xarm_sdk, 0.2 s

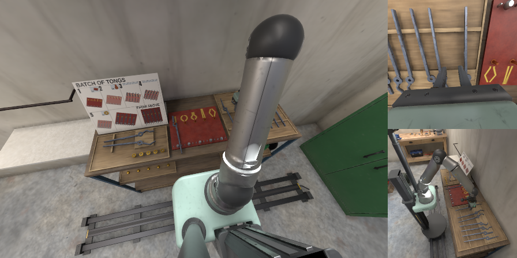R 462 -229 84, -1 0 -100, -6 100 0, 28. Base. Camera 0 137 685, 52 -10 -85, -19 -98 0
arm.set_servo_cartesian([461.6, -228.8, 83.7, 179.9, -0.4, -176.6])
arm.set_gripper_position(217)
base.move(0.0, 0.0, 0.0)

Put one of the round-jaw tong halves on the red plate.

arm.set_servo_cartesian([467.1, -277.1, 80.7, 180.1, -0.3, -176.6])
